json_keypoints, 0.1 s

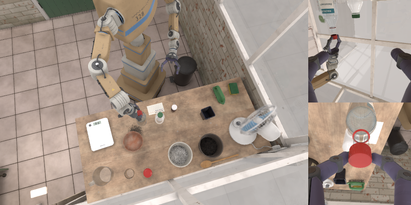R 394 -580 1159, 22 26 -94, -76 65 0, 27, tips 0 -22 145, 0 22 146. L 407 -183 1076, 34 -94 0, 94 34 0, 97, tips 0 57 146, 0 -56 146. Camera 608 -794 2291, -14 27 -95, 87 50 1
{"right": {"points": [367.5, -611.5, 1271.9, 411.9, -595.3, 1159.1, 375.8, -564.8, 1159.2], "thumb": [0.0, -21.7, 145.4], "index": [0.0, 22.2, 146.1]}, "left": {"points": [365.5, -70.6, 1076.5, 461.5, -163.2, 1076.0, 352.1, -203.4, 1076.2], "thumb": [0.0, 56.9, 145.9], "index": [0.0, -56.3, 146.5]}}

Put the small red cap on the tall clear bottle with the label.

{"right": {"points": [367.0, -611.3, 1272.6, 405.8, -590.4, 1159.8, 380.8, -569.3, 1159.8], "thumb": [0.0, -2.7, 138.4], "index": [0.0, -6.1, 134.1]}, "left": {"points": [365.8, -70.6, 1076.5, 462.1, -163.0, 1076.0, 352.1, -203.4, 1076.1], "thumb": [0.0, 56.5, 145.8], "index": [0.0, -56.7, 146.4]}}
